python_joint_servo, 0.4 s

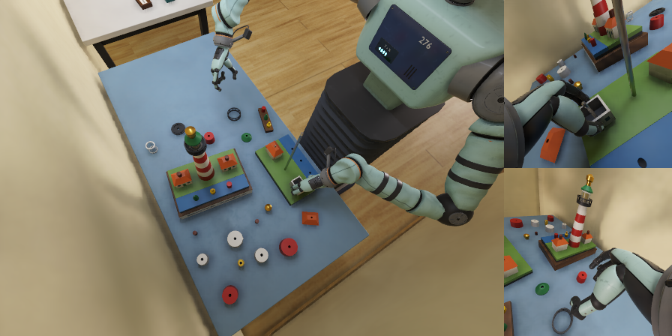R joints 36 85 -47 106 115 -39 18, 459 -301 202, -13 42 -90, 96 30 0, 41, tips 12 3 98, 12 76 99, 5 36 62. L joints 20 39 -49 116 31 -74 91, 400 107 50, 0 -28 -96, -100 0 0, 35, tips 13 -14 105, 16 -62 105, 4 -62 105. Torso joints 295. Base. Camera 712 222 819, -24 -31 -92, -85 52 5
right.servo_j([0.631, 1.479, -0.817, 1.847, 2.010, -0.680, 0.309])
right.gripper.move(0.041)
right.move_thumb(0.012, 0.003, 0.098)
right.move_index(0.012, 0.076, 0.099)
right.move_middle(0.005, 0.036, 0.062)
left.servo_j([0.356, 0.688, -0.854, 2.027, 0.540, -1.299, 1.597])
left.gripper.move(0.035)
left.move_thumb(0.013, -0.014, 0.105)
left.move_index(0.016, -0.062, 0.105)
left.move_middle(0.004, -0.062, 0.105)
torso.move(0.295)
base.move(0.000, 0.000, 0.000)

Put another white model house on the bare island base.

left.servo_j([0.356, 0.686, -0.854, 2.024, 0.538, -1.297, 1.596])
left.gripper.move(0.036)
left.move_thumb(0.013, -0.013, 0.105)
left.move_index(0.016, -0.063, 0.105)
left.move_middle(0.004, -0.063, 0.105)
